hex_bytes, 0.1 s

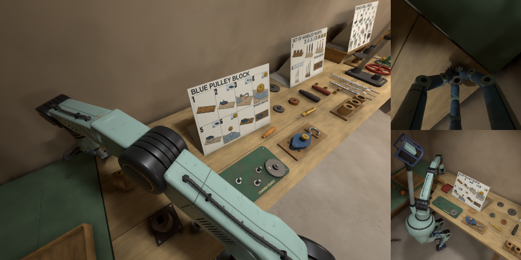R -397 520 295, -5 100 3, -66 -6 75, 19, tips 0 -14 146, 17 7 147, -18 8 147. Base. Camera 557, 0 78 63, 100 0 0

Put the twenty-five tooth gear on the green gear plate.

800807791800800800FC08008008007E97FB7F68137F77F5800800800
